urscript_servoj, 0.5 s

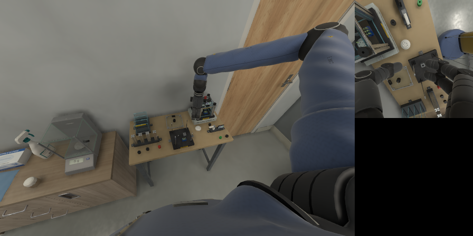R joints 103 48 -118 111 -71 4 -3, 687 -308 212, -5 0 -100, -90 44 5, 51, tips 0 -39 170, 15 35 164, -15 35 164. Torso joints 894. Base. Head -14 48. Camera 134 -27 857, 65 -16 -75, -25 -97 0
servoj([1.7927, 0.8339, -2.0599, 1.9326, -1.2465, 0.0681, -0.0550])
rq_move(169)
set_thumb([0.000, -0.039, 0.170])
set_index([0.015, 0.035, 0.164])
set_middle([-0.015, 0.035, 0.164])
set_torso([0.894])
set_base([0.000, 0.000, 0.0000])
set_head([-0.2502, 0.8377])

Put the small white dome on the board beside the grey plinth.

servoj([1.7183, 0.8916, -2.0215, 1.8928, -1.2329, -0.0006, 0.6119])
rq_move(165)
set_thumb([0.000, -0.039, 0.163])
set_index([0.015, 0.038, 0.164])
set_middle([-0.015, 0.038, 0.165])
set_torso([0.895])
set_base([0.000, 0.000, -0.0002])
set_head([-0.2492, 0.8377])
